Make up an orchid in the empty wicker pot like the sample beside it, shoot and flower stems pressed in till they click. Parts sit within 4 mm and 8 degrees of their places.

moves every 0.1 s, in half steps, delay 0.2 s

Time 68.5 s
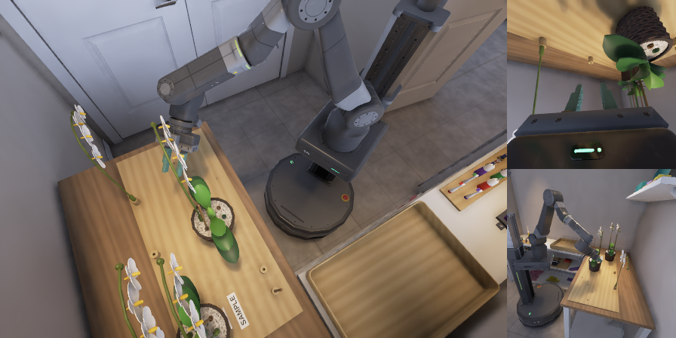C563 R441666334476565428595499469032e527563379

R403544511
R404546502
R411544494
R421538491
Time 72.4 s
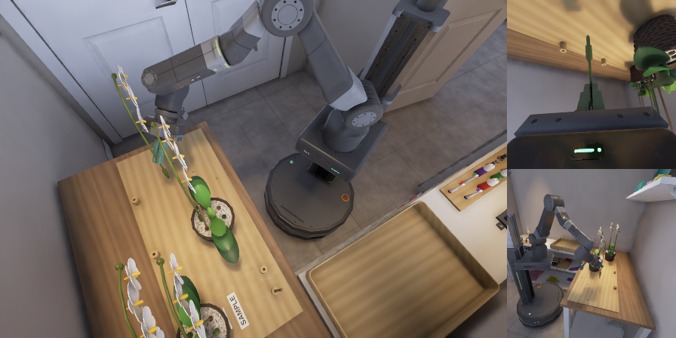C563 R432668344476563426595500468003e518569385

R600484538502500499500
R602480521
R601476498
R592474467
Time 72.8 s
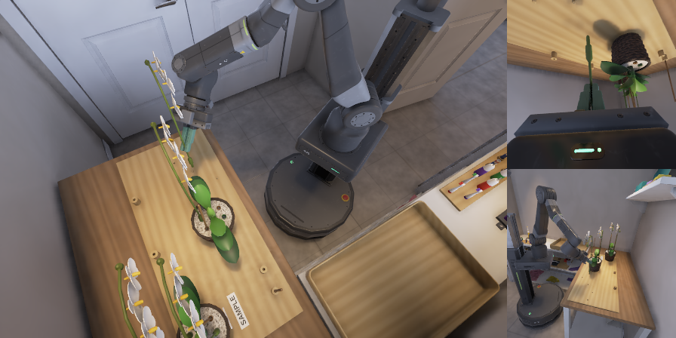C563 R453665354476564427595500468003e532559390

R581472441
R567472421
R555472412
R549474407500498500500
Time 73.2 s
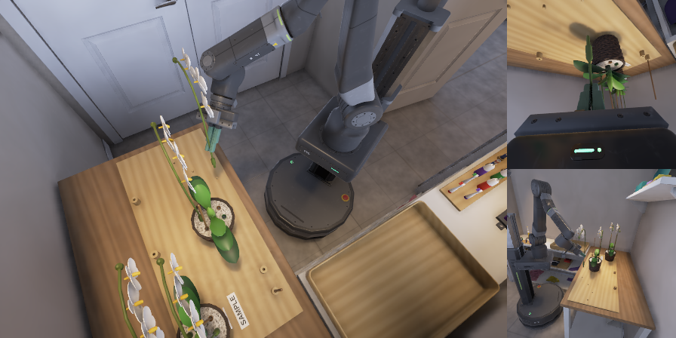C563 R472660348476564427595500468003e548551388

R543476407
R529488402
R512500400
R497510413500500500500
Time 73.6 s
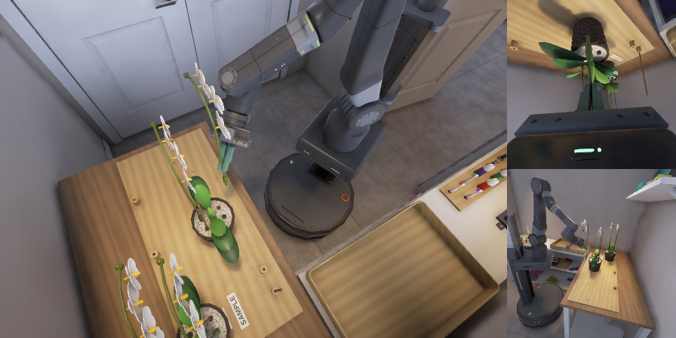C563 R482655329476564427595500469003e560548383

R487514433
R488512456
R493508475
R497502487
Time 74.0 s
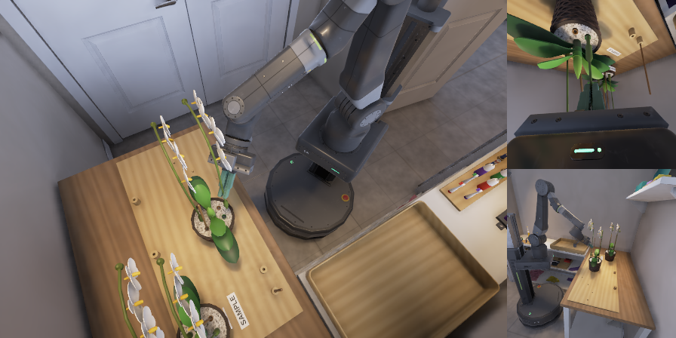C563 R483656311476564427595500469003e557549375

R499500496
hold
hold
hold
